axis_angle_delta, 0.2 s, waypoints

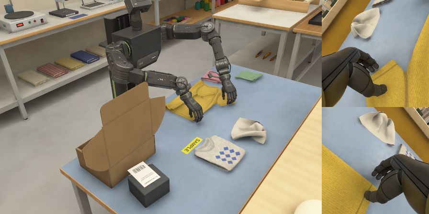R 605 -168 20, 0 0 -100, 100 0 0, 35, tips 13 16 104, 18 63 105, 4 63 105, -10 64 102, -23 65 92. L 650 76 20, 0 0 -100, -87 50 0, 38, tips 13 -14 104, 18 -65 106, 3 -65 105, -11 -66 102, -23 -67 92. Base. Camera 1276 -1188 882, -56 63 -55, 76 65 -4

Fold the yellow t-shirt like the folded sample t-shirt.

right position: 0.0 0.0 -0.4; gripper: 3.5; thumb: 0.0 0.0 0.0; index: 0.0 0.0 0.0; middle: 0.0 0.0 0.0; ring: 0.0 0.0 0.0; little: 0.0 0.0 0.0
left position: 0.0 0.0 -0.3; thumb: 0.0 0.0 0.0; index: 0.0 0.0 0.0; middle: 0.0 0.0 0.0; ring: 0.0 0.0 0.0; little: 0.0 0.0 0.0
base: 0.0 0.0 0.0
